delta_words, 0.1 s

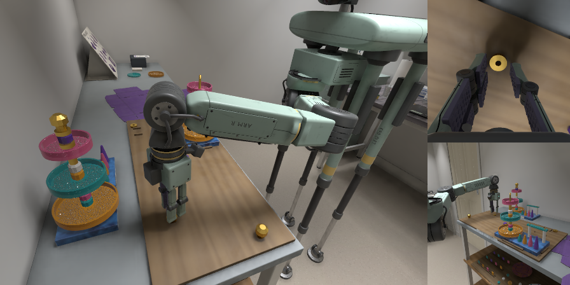R -70 393 343, 0 100 0, -67 0 74, 30. Base. Camera 450, 4 53 85, 100 -7 0

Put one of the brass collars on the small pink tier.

R down 2 tipaway 0 B500500500
